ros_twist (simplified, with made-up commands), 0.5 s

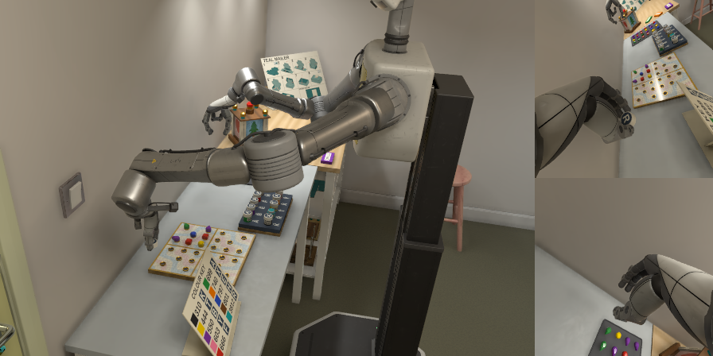R 638 -279 252, 0 0 -100, 100 0 0, 39, tips 14 23 134, 25 78 135, 7 78 136, -11 44 71. L 618 426 235, 0 0 -100, -32 95 0, 23, tips 15 -30 134, 26 -69 135, 7 -68 136, -11 -46 60. Base. Camera 159 1407 990, 14 -87 -47, -98 -19 4

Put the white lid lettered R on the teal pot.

right_twist: {linear: {x: 0.000, y: 0.000, z: 0.000}, angular: {x: 0.00, y: 0.00, z: 0.00}}
right_gripper: {position: 0.039}
right_thumb: {thumb_x: 0.000, thumb_y: 0.000, thumb_z: 0.000}
right_index: {index_x: 0.000, index_y: 0.000, index_z: 0.000}
right_middle: {middle_x: 0.000, middle_y: 0.000, middle_z: 0.000}
right_ring: {ring_x: 0.000, ring_y: 0.000, ring_z: 0.000}
left_twist: {linear: {x: 0.016, y: -0.228, z: 0.050}, angular: {x: 0.00, y: 0.01, z: 0.27}}
left_gripper: {position: 0.008}
left_thumb: {thumb_x: 0.000, thumb_y: 0.000, thumb_z: 0.000}
left_index: {index_x: 0.000, index_y: 0.000, index_z: 0.000}
left_middle: {middle_x: 0.000, middle_y: 0.000, middle_z: 0.000}
left_ring: {ring_x: 0.000, ring_y: 0.000, ring_z: 0.000}
cmd_vel: {linear: {x: 0.000, y: 0.000}, angular: {z: 0.000}}
